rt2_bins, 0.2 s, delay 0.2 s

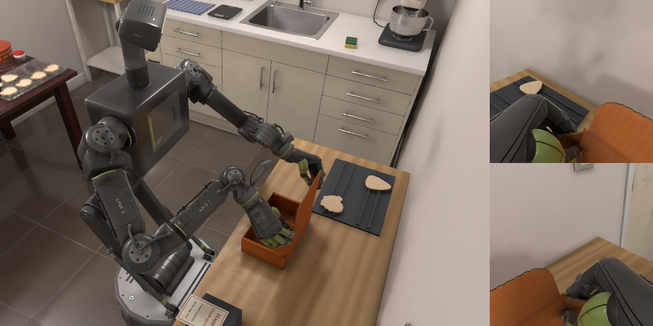R 576 -121 177, 57 41 -71, 59 -81 0, 1, tips 14 38 123, 21 53 124, 4 56 124, -13 57 122, -27 61 109. L 585 91 171, 55 -45 -70, -64 -77 -1, 0, tips 15 -39 123, 21 -52 123, 4 -55 124, -13 -57 122, -27 -62 110. Base. Camera 724 -776 1012, -30 68 -66, 90 43 3

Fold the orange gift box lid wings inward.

0 129 127 128 131 125 152 255 126 119 130 128 132 130 128 131 129 127 130 129 128 129 128 130 129 128 126 126 102 255 127 134 130 128 128 128 128 127 127 128 125 129 128 126 128 128 128 128
